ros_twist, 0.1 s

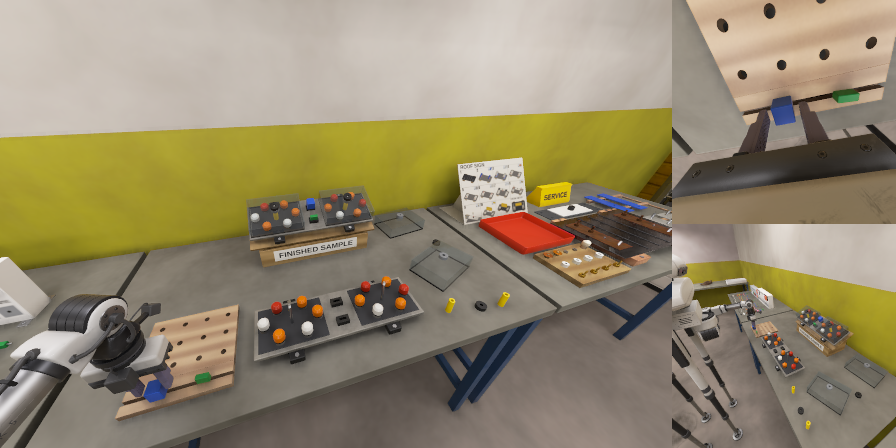R 572 274 51, 0 0 -100, 0 -100 0, 42. Base. Camera 256 -26 581, 81 -25 -53, -29 -96 0

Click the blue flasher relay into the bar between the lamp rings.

twist: {linear: {x: -0.001, y: 0.000, z: -0.046}, angular: {x: 0.00, y: 0.00, z: 0.00}}
gripper: {position: 0.042}
cmd_vel: {linear: {x: 0.000, y: 0.000}, angular: {z: 0.00}}
